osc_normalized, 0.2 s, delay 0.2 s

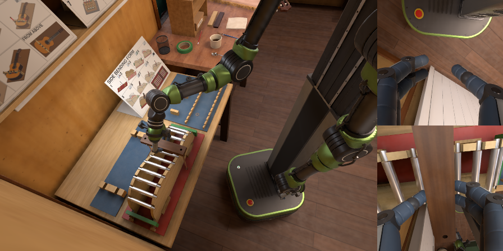R 596 -9 1025, -3 -4 -100, -53 -85 5, 34, tips 0 -26 145, 12 26 146, -12 26 147. L 35 221 660, 0 0 -100, -100 0 0, 34, tips 0 26 146, 12 -25 147, -12 -25 147. Base. Camera 483 480 1846, -1 -56 -83, -98 17 -10

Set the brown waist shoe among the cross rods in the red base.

[-0.003, -0.004, 0.005, 0.000, 0.000, 0.000, 0.69, 0.000, 0.000, 0.000, 0.000, 0.000, 0.000, 0.000, 0.000, 0.000, 0.000, 0.000, 0.000, 0.000, 0.000, 0.000, 0.46, 0.000, 0.000, 0.000, 0.000, 0.000, 0.000, 0.000, 0.000, 0.000, 0.000, 0.000, 0.000]
